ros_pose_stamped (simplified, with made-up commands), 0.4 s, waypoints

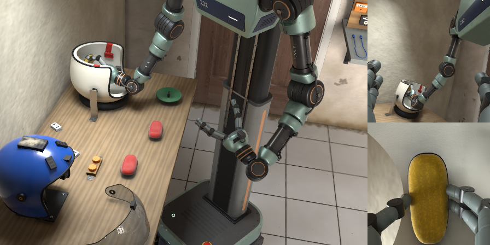R 285 -590 181, 43 -88 19, 12 -15 -98, 45, tips 0 -31 145, 12 30 146, -12 32 146. L 253 155 345, -3 -88 47, -97 14 21, 126, tips 0 75 145, 12 -74 147, -12 -74 147. Base. Camera 1266 989 1321, -56 -55 -62, -73 68 7
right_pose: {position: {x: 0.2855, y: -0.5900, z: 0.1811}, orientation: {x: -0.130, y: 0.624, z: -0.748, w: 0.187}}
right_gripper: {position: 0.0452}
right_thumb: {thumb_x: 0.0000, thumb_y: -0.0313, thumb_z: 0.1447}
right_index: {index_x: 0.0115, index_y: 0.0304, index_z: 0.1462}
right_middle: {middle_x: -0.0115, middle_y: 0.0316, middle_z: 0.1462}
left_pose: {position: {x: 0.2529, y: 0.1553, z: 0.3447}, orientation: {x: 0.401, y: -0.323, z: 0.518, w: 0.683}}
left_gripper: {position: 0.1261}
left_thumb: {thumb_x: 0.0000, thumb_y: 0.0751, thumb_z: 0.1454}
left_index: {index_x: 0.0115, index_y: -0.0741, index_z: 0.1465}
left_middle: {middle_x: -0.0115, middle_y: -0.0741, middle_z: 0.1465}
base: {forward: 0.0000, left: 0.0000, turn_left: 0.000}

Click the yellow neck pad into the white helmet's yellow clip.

right_pose: {position: {x: 0.2990, y: -0.6077, z: 0.1834}, orientation: {x: -0.140, y: 0.625, z: -0.744, w: 0.188}}
right_gripper: {position: 0.0303}
right_thumb: {thumb_x: 0.0000, thumb_y: -0.0004, thumb_z: 0.1337}
right_index: {index_x: 0.0115, index_y: 0.0066, index_z: 0.1393}
right_middle: {middle_x: -0.0115, middle_y: 0.0060, middle_z: 0.1385}
left_pose: {position: {x: 0.2524, y: 0.1558, z: 0.3447}, orientation: {x: 0.400, y: -0.323, z: 0.518, w: 0.683}}
